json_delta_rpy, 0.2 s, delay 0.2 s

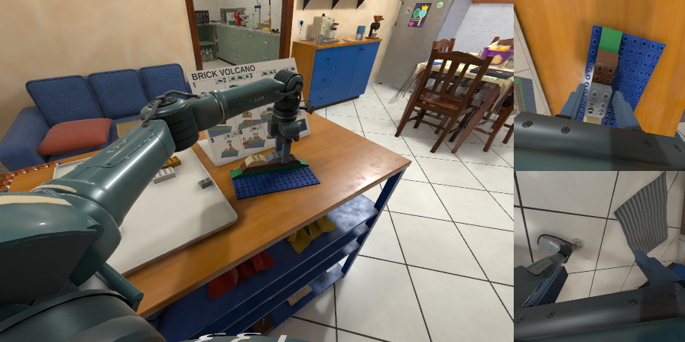R 6 -339 481, -43 0 -90, -69 -64 33, 110. L 612 250 922, 0 0 -100, -71 -71 0, 46. Base. Head 30 39. Camera 103 43 1292, 67 39 -63, 50 -86 0

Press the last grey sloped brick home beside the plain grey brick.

{"left": {"position": {"x": -15.8, "y": 14.9, "z": 23.5}, "rotation": {"roll": 0.0, "pitch": 0.0, "yaw": 8.0}}}
